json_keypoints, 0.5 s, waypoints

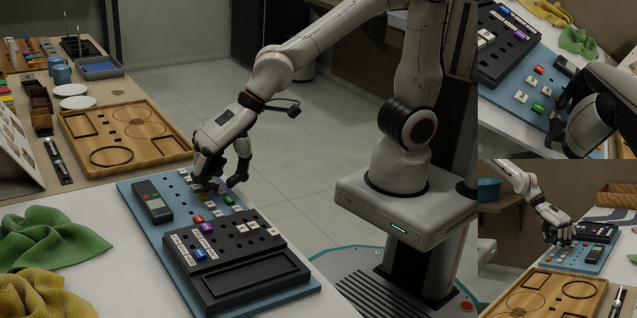R 557 -128 30, 0 1 -100, 98 -21 0, 7, tips 25 46 155, 25 87 157, 9 62 105, -14 57 94, -31 55 84. Camera 1193 679 655, -57 -67 -47, -77 64 2
{"arm": {"points": [556.9, -129.5, 150.0, 544.1, -125.4, 29.9, 570.3, -131.2, 30.0], "thumb": [24.5, 46.5, 154.8], "index": [25.4, 87.1, 157.1], "middle": [9.2, 62.1, 104.9], "ring": [-13.9, 57.4, 93.7], "little": [-30.6, 55.3, 84.5]}}

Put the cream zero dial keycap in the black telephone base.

{"arm": {"points": [558.0, -129.4, 141.2, 545.4, -125.4, 21.2, 571.4, -131.1, 21.2], "thumb": [24.5, 46.5, 154.7], "index": [25.4, 87.0, 157.0], "middle": [8.8, 61.8, 104.1], "ring": [-14.0, 57.9, 93.4], "little": [-30.3, 55.2, 84.4]}}
